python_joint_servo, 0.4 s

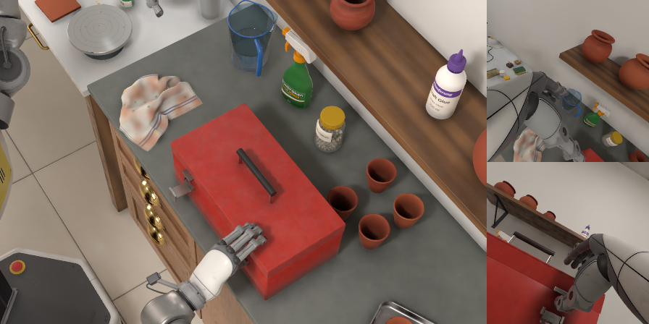R joints 43 40 -44 99 -143 0 -154, 650 45 147, 50 73 -46, 33 33 89, 63, tips 12 13 134, 25 90 135, 6 93 135, -11 89 131. L joints 58 124 -16 127 -87 97 -32, 401 429 440, 74 -8 -67, 10 -97 23, 104, tips 9 10 133, 25 -112 135, 7 -113 135, -11 -113 131. Torso joints 702. Camera 766 -678 1621, -9 53 -85, 98 19 1
right.servo_j([0.742, 0.698, -0.771, 1.732, -2.500, -0.005, -2.684])
right.gripper.move(0.063)
right.move_thumb(0.012, 0.013, 0.134)
right.move_index(0.025, 0.090, 0.135)
right.move_middle(0.006, 0.093, 0.135)
right.move_ring(-0.011, 0.089, 0.131)
left.servo_j([1.013, 2.173, -0.271, 2.218, -1.510, 1.691, -0.564])
left.gripper.move(0.104)
left.move_thumb(0.009, 0.010, 0.133)
left.move_index(0.025, -0.112, 0.135)
left.move_middle(0.007, -0.113, 0.135)
left.move_ring(-0.011, -0.113, 0.131)
torso.move(0.702)

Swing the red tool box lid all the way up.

right.servo_j([0.712, 0.673, -0.717, 1.742, -2.508, -0.036, -2.693])
right.gripper.move(0.049)
right.move_thumb(0.013, 0.023, 0.134)
right.move_index(0.025, 0.084, 0.135)
right.move_middle(0.006, 0.088, 0.135)
right.move_ring(-0.011, 0.085, 0.131)
left.servo_j([1.015, 2.175, -0.274, 2.219, -1.510, 1.689, -0.564])
